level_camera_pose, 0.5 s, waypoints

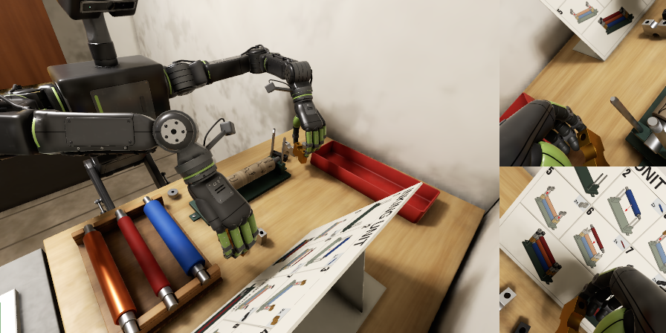R -23 391 300, -1 100 0, 78 0 -63, 53, tips 15 9 124, 21 82 126, 4 71 124, -13 72 121, -28 74 109. L 177 406 658, -1 100 1, -39 -2 92, 50, tips 15 -13 124, 21 -87 126, 4 -70 124, -13 -73 122, -28 -75 110. Base. Camera 1321, 2 60 80, 100 -3 0
R494598325499600500578500437053t500500500i500500500m500500500r500500500l500500500 L544601415499600501461498592050t500500500i500500500m500500500r500500500l500500500 B500500500

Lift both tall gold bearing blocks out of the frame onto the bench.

R494614325500600500578500437038t502517499i499483498m500501500 L545614415499600501473499596035t502483497i500516499
